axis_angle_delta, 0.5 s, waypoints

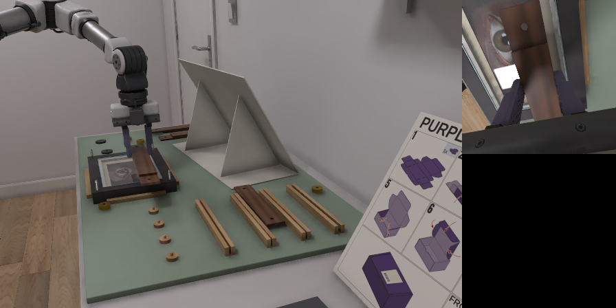R 602 -189 93, 0 -1 -100, 92 -39 0, 39. Base. Camera 61 -1201 456, 60 73 -32, 76 -65 -4

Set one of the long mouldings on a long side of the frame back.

position: 5.6 7.8 1.1; rotation: 0.31 -0.14 0.94 1.0; gripper: 2.9
base: 0.0 0.0 0.0
